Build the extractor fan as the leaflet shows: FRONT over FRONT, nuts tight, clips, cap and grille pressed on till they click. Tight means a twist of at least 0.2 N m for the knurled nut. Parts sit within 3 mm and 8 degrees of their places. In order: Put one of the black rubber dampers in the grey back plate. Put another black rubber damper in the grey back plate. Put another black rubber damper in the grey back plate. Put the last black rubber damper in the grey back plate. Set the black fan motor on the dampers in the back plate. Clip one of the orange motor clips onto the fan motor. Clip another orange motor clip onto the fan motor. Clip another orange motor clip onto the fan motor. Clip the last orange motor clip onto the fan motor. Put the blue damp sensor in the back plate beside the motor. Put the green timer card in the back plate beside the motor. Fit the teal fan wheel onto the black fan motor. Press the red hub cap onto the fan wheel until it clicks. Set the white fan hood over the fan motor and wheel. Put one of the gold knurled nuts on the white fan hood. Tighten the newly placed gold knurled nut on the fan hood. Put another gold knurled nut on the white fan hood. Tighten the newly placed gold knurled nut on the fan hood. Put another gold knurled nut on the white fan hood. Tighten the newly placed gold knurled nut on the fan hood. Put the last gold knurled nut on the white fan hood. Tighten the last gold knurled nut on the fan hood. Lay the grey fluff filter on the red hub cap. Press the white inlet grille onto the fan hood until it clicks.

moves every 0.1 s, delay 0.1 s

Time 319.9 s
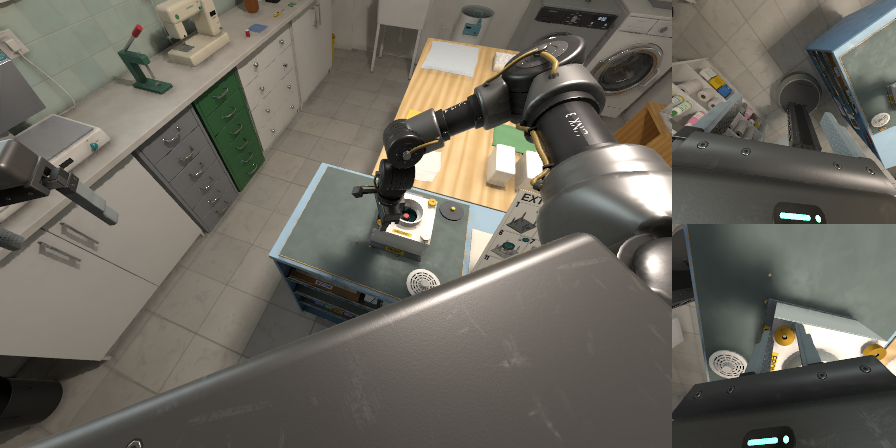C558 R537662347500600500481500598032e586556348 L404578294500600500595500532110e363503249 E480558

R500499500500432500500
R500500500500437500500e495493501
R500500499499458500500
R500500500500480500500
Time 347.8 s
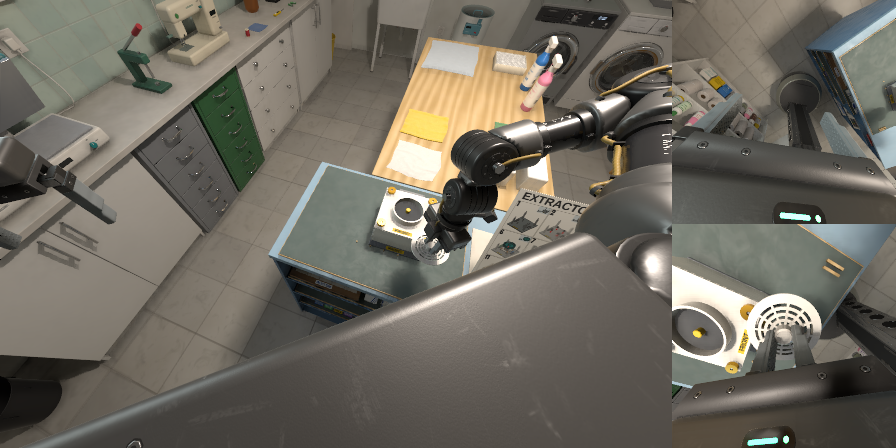C558 R565649323500600500528500404022e619555331 L404577294500600500595500532110e363503248 E480558

R490499550
R490501549
R491503545
R492504539
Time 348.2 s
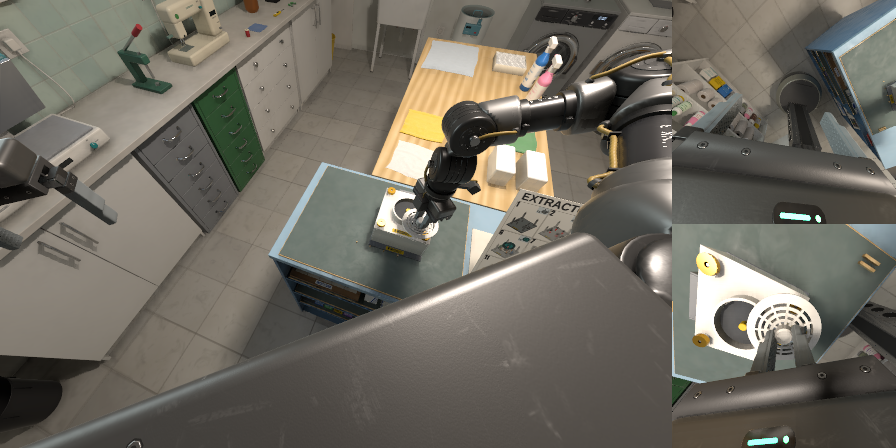C558 R562648342500600500528500404022e615553334 L404578294500600500595500532110e363503248 E480558

R494505532
R495505524
R497506516
R498504508
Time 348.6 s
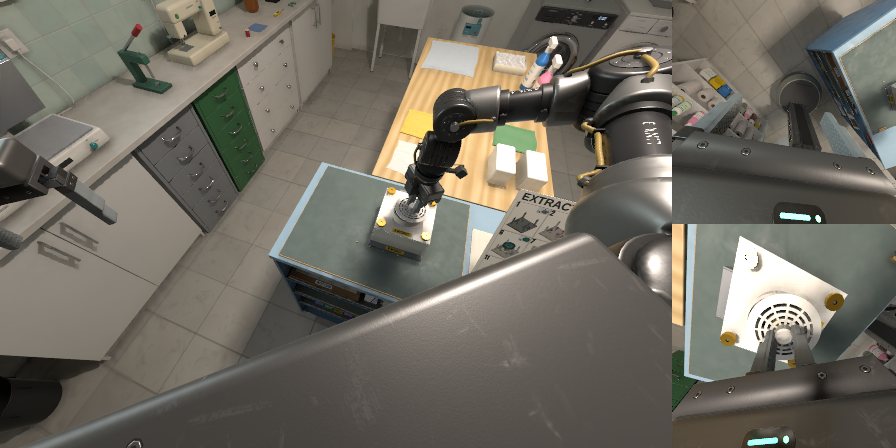C558 R559650354500600500528500404022e610554337 L404578294500600500595500532110e363503248 E480558

R499502503
hold
hold
hold
hold
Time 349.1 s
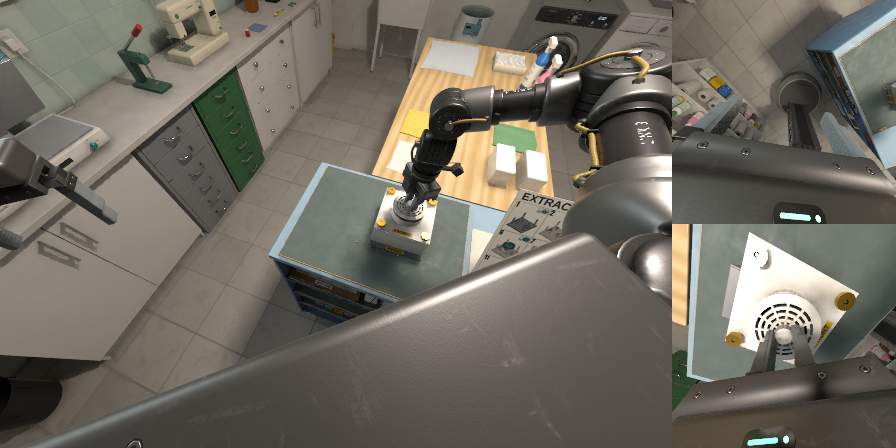C558 R559651357500600500528500404022e609555338 L404578294500600500595500532110e363503248 E480558

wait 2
R501503499
R502505499
R502507499
R500505500
R499504500e497498502
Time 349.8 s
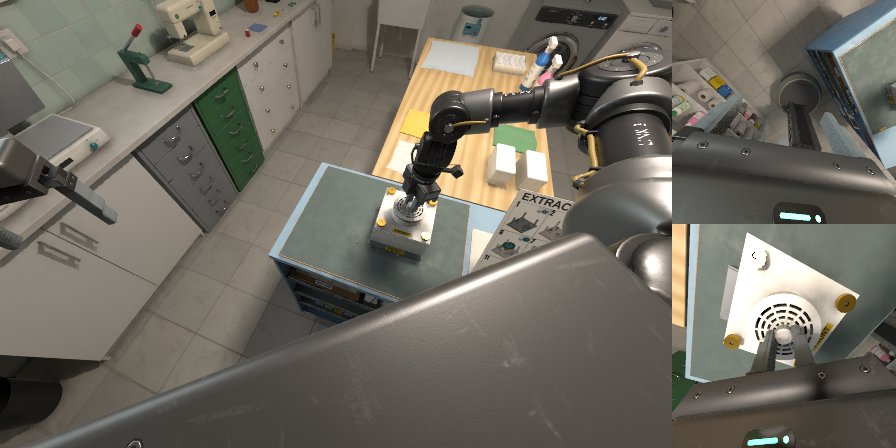C558 R559653357500600500528500404022e609556338 L404578294500600500595500532110e363503248 E480558

R498504500e497498502
R499503500
R499502499
hold
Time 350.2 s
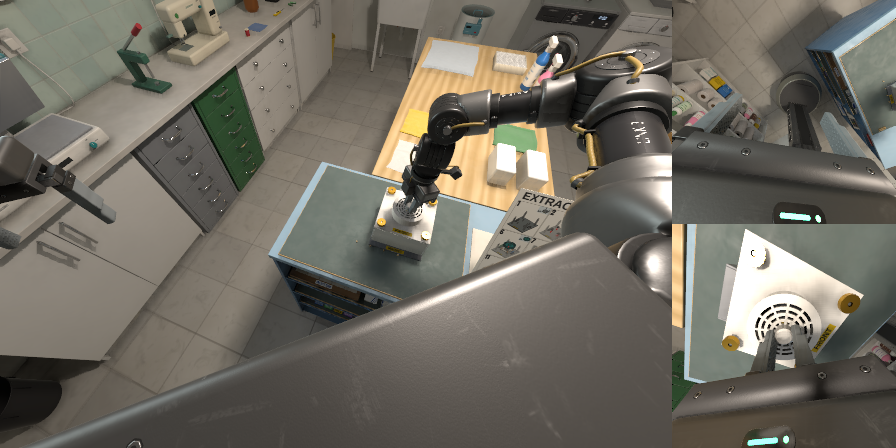C558 R559654357500600500528500404022e608555338 L404577294500600500595500532110e363502248 E480558

R501501499
hold
hold
R500500500
hold
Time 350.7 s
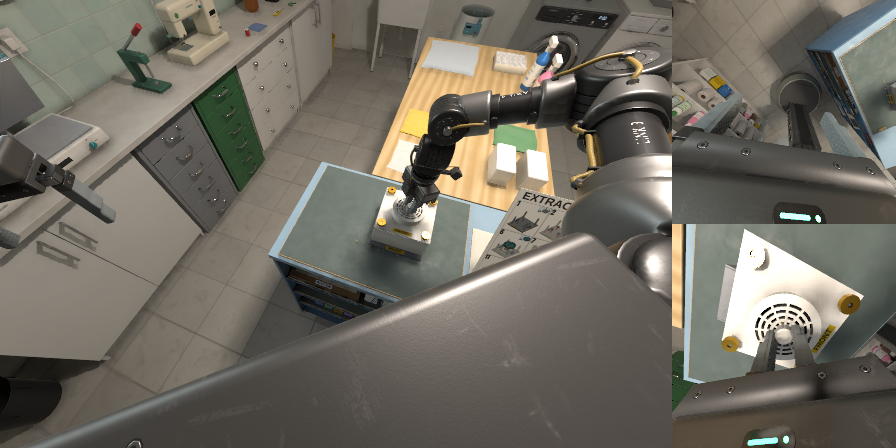C558 R559654357500600500528500404022e609555338 L404577294500600500595500532110e363502248 E480558

hold
R500502500
R500505500
R500507500
R500508499
hold
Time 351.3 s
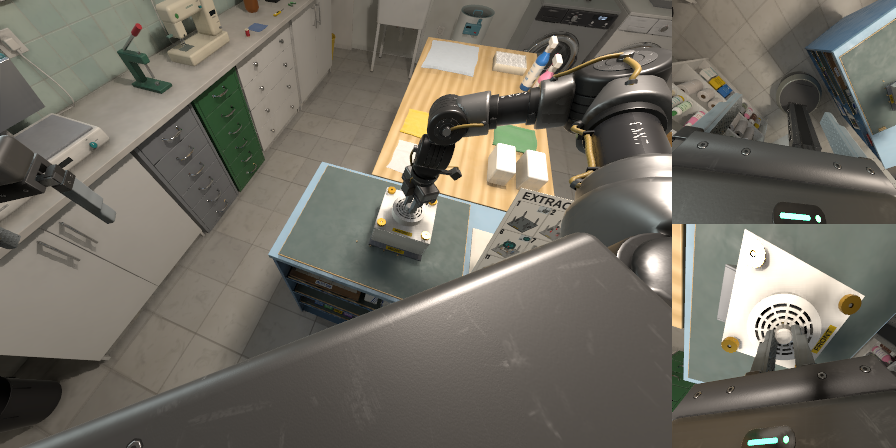C558 R559655357500600500528500404022e608556339 L404577294500600500595500532110e363502249 E480558

hold
hold
R500505499
R500502499
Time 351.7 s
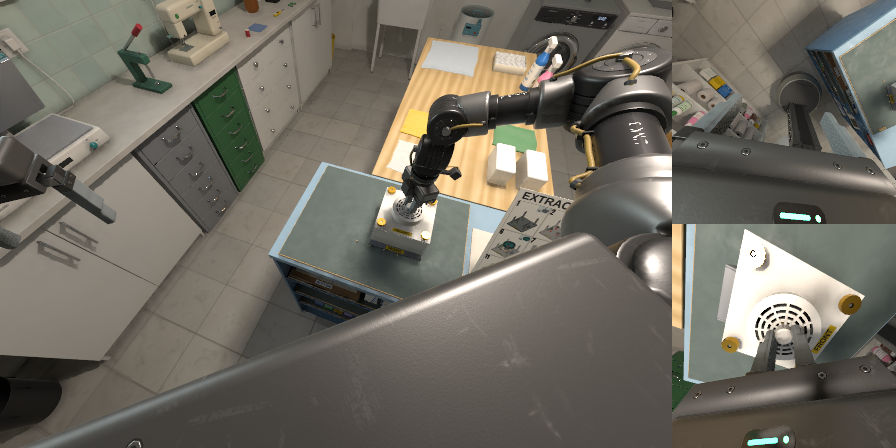C558 R559655357500600501528500404022e608556339 L404577294500600500595500532110e363503249 E480558

R500500499
hold
R500499499
hold
hold
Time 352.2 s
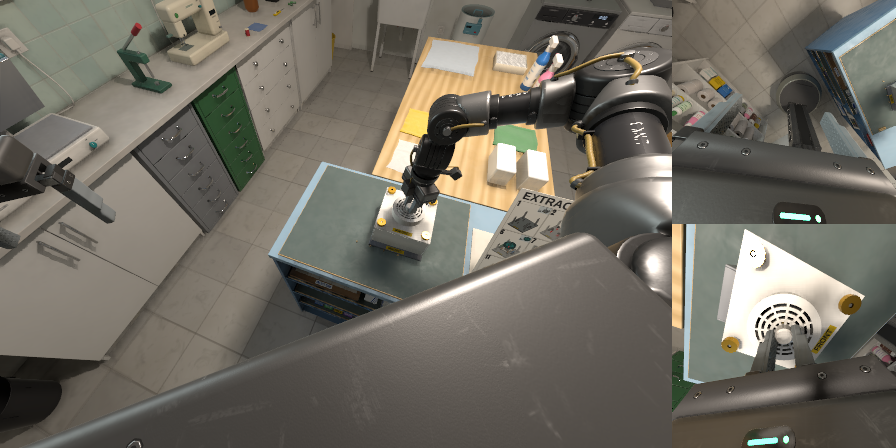C558 R559654356500600500528500404022e608556338 L404577294500600500595500532110e363502248 E480558

R500499499500500500530
hold
hold
hold
hold
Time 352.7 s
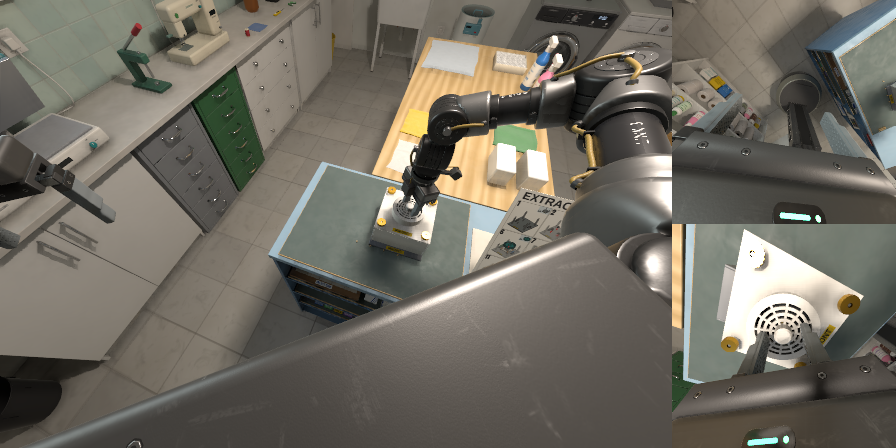C558 R559654356500600500528500404052e608555338 L404577294500600500595500532110e363502248 E480558

R500500501
R500499501
R501493501
R502485500
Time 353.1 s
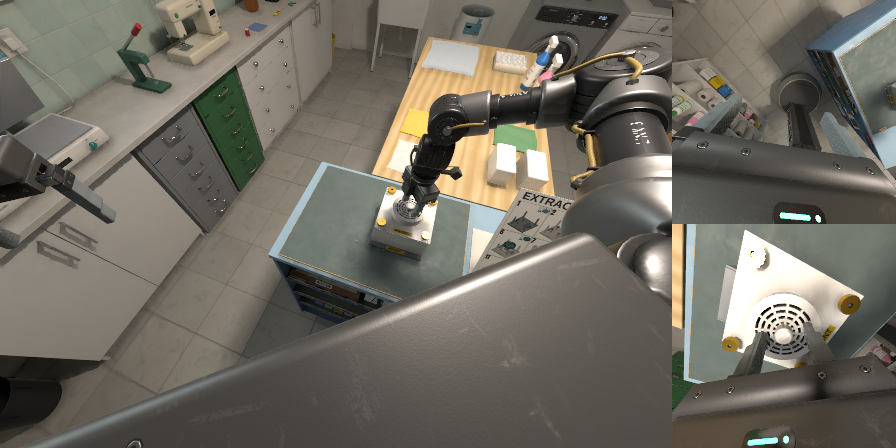C558 R559654357500600500528500404052e608555338 L404577294500600500595500532110e363502248 E480558

R504474501
R506466501
R508458502
R509455502e510471492
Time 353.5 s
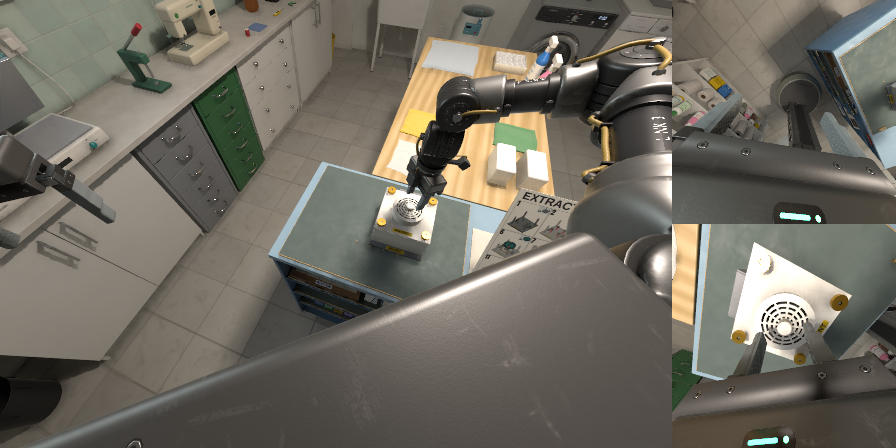C558 R561644357500600501528501404052e611551337 L404577294500600500595500532110e363502248 E480558

R507459503e508469493
R505467502e503470495
R504479501499500500500e501479496
R503487501e501486497
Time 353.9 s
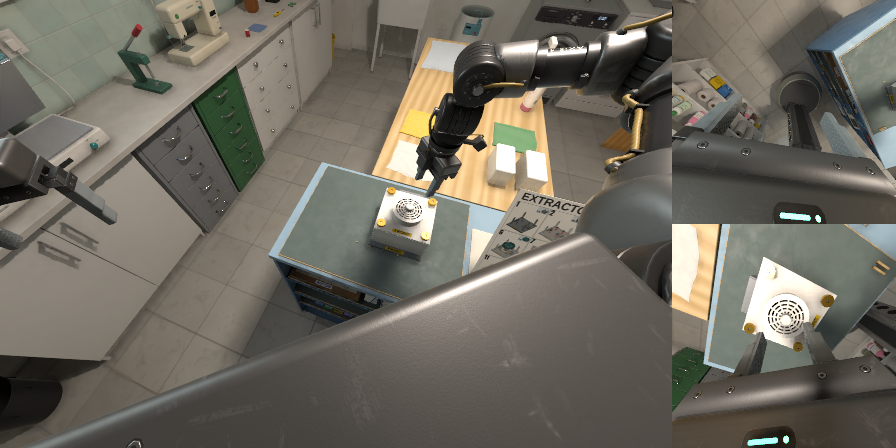C558 R563630358500600501528501404052e614541334 L404578294500600500595500532110e363503249 E480558

R501494500e499492499
R501496500
hold
R500499500
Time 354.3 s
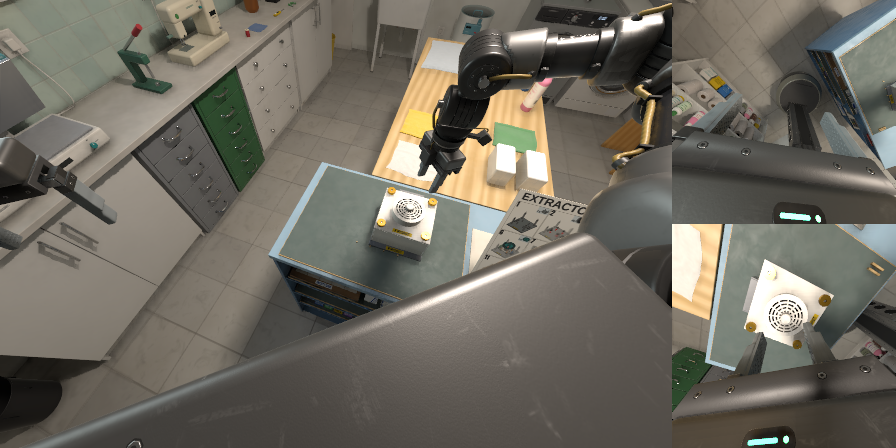C558 R564627358500600500528500404052e614537333 L404578294500600500595500532110e363503248 E480558

hold
hold
hold
hold
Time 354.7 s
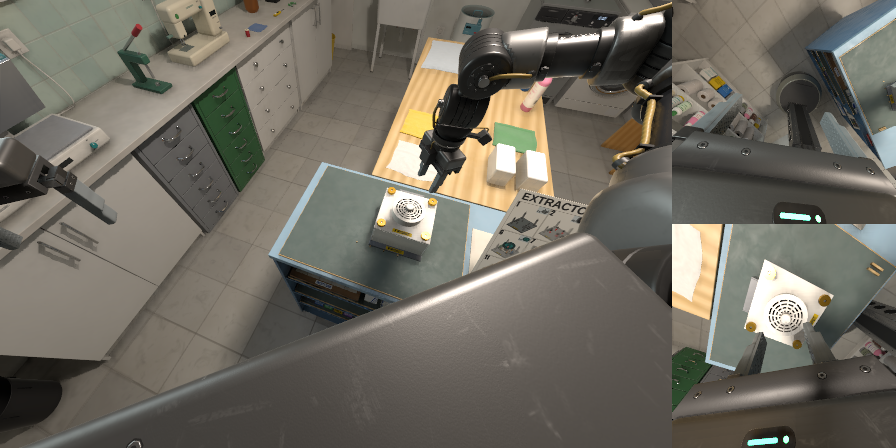C558 R564627358500600500528500404052e614537333 L404578294500600500595500532110e363503248 E480558

hold
hold
hold
hold
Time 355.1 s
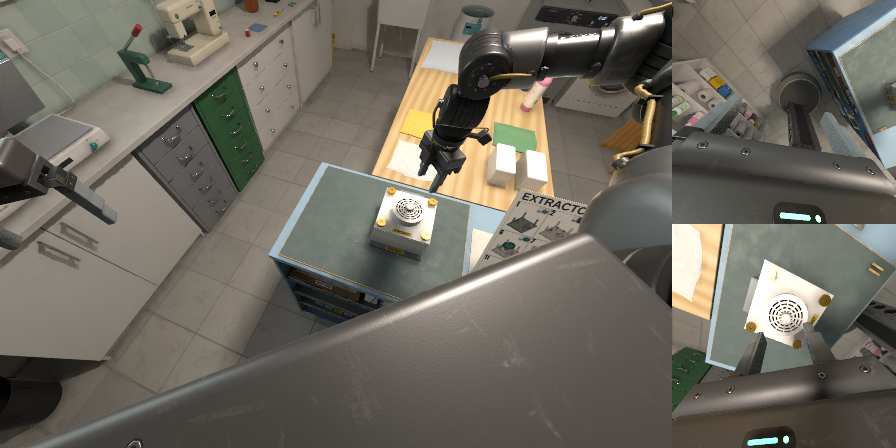C558 R564627358500600500528500404052e614537333 L404578294500600500595500532110e363503248 E480558

done
